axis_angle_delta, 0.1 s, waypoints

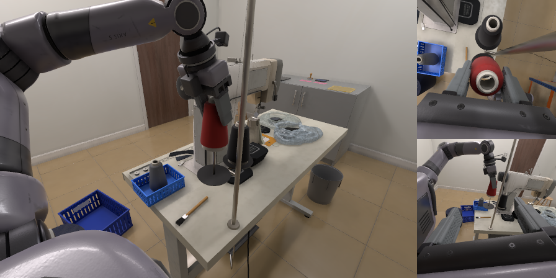R 326 -78 463, 10 99 -7, 93 -7 35, 94. L 433 369 367, 38 1 -93, 1 -100 0, 52. Camera 122 66 529, 61 64 -46, 72 -69 0

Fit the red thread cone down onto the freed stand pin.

right position: 0.0 0.0 0.0
left position: 0.0 0.0 -1.9; rotation: 0.54 -0.79 0.30 0.2; gripper: 4.2
